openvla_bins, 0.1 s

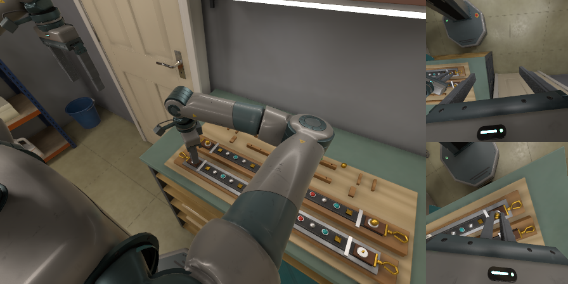R -70 60 770, 9 66 74, -37 -67 64, 16. L -413 -197 670, 8 67 74, -85 -33 40, 128. Base. Camera 666, -8 -66 -74

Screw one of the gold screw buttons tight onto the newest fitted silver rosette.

128 128 128 131 155 158 0 128 128 128 128 128 128 255 128 128 128
